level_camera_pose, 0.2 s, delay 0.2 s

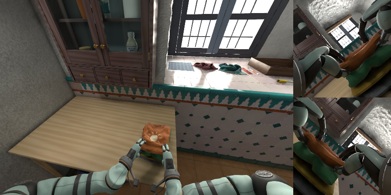R 83 566 283, -6 67 74, 5 -74 67, 32, tips 12 17 104, 18 61 105, 3 61 105. L -25 565 311, 42 66 62, -28 74 -61, 32, tips 13 -17 104, 18 -61 105, 4 -61 105. Base. Head 10 33. Camera 1456, -1 59 80, 100 1 0
R521641321494567574505426567032t500500500i500500500m500500500 L494641328542566562472574439032t500500500i500500500m500500500 B500500500 E500500

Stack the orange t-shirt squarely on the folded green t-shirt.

R520641321494569572505428569030t500501500i500499500 L494641328541569560471572437031t500499500i500501500m500501500
